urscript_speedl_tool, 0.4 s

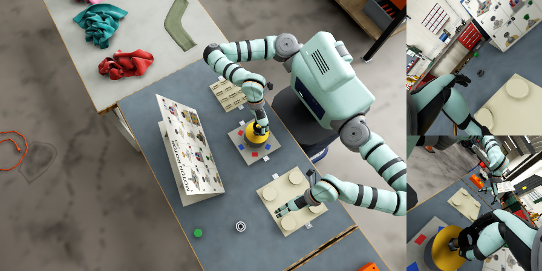R 187 1095 434, -1 100 0, 33 1 -94, 40, tips 13 11 105, 18 63 105, 3 64 105. L 291 1155 124, 0 100 0, 87 0 50, 81, tips 13 23 96, 18 -101 97, 3 -102 98. Base. Camera 1279, -4 94 34, 100 4 0

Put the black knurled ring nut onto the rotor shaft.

speedl(in_tool([0.002, 0.002, 0.013, 0.00, 0.00, 0.00]), a=5) # right
rq_move(176) # right
set_thumb([0.000, 0.000, 0.000]) # right
set_index([0.000, 0.000, 0.000]) # right
set_middle([0.000, 0.000, 0.000]) # right
speedl(in_tool([0.001, 0.000, 0.000, 0.00, 0.00, 0.00]), a=5) # left
rq_move(0) # left
set_thumb([0.000, 0.000, 0.000]) # left
set_index([0.000, 0.000, 0.000]) # left
set_middle([0.000, 0.000, 0.000]) # left
set_base([0.000, 0.000, 0.000])
